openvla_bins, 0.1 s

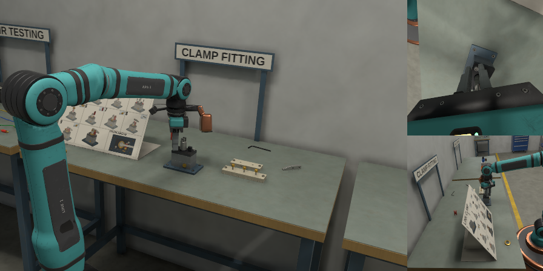R -107 39 1464, -5 94 34, -13 -34 93, 17. Camera 1482, 5 -94 -34

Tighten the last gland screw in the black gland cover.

124 127 130 128 128 128 34
